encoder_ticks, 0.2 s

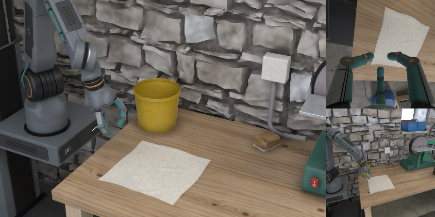R joints 26 4 128 7 53 -40, 393 -93 147, 18 19 -97, 96 -27 12, 38, tips 0 -27 147, 23 13 147, -23 13 146. Torso joints 320. Camera 1180 -1267 969, -40 78 -48, 89 46 0
2345,2096,3506,2125,2650,1598,38,0,-27,147,23,13,147,-23,13,146,320

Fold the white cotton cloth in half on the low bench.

2440,2178,3511,2164,2568,1500,38,0,-27,147,24,14,147,-24,13,146,320
